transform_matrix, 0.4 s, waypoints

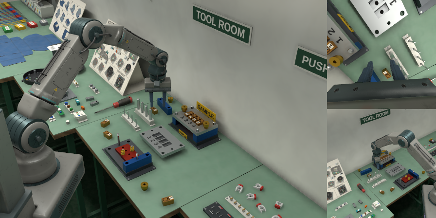R 557 -329 102, 0 1 -100, -25 97 1, 42. Base. Camera -789 -606 943, 83 15 -53, 18 -98 0
matrix: -0.968 -0.250 -0.001 0.557 -0.250 0.968 0.006 -0.329 0.000 0.006 -1.000 0.102; gripper: 0.042
base: 0.000 0.000 0.000

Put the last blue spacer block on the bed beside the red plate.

matrix: -0.807 -0.590 0.007 0.672 -0.590 0.807 0.007 -0.336 -0.010 0.001 -1.000 0.062
